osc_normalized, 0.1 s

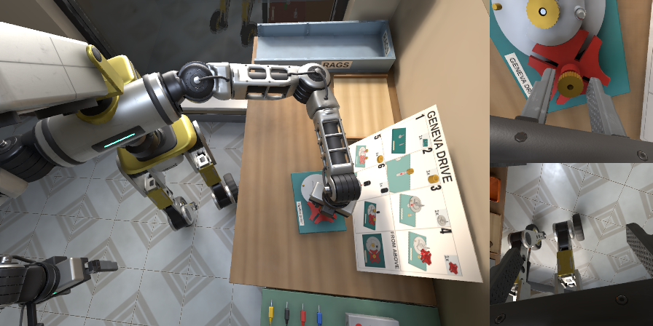R 344 -211 235, 0 0 -100, 0 -100 0, 110. L 426 421 73, 0 0 -100, 80 61 0, 35. Base. Camera 497 197 824, -39 8 -92, 42 90 -10

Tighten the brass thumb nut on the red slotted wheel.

[0.000, 0.000, 0.000, 0.000, 0.000, 0.000, -1.00, -0.003, -0.007, 0.000, 0.000, 0.000, 0.000, 1.00, 0.000, 0.000, 0.000]
